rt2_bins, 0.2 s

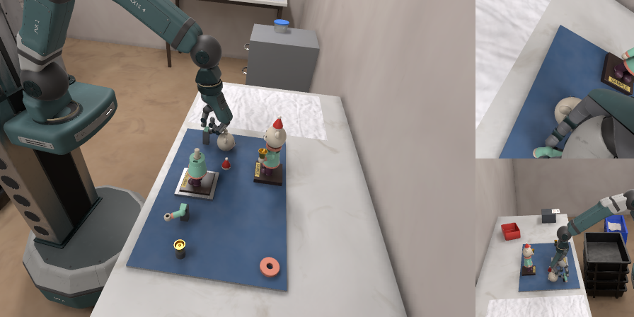R 524 58 57, -48 14 -87, 85 -17 -50, 5, tips 15 32 124, 15 60 126, 6 44 75. Camera 733 -616 554, -12 74 -66, 97 23 7

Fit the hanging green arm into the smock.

0 128 128 128 128 128 128 251 128 128 128 128 127 128 128 128 128
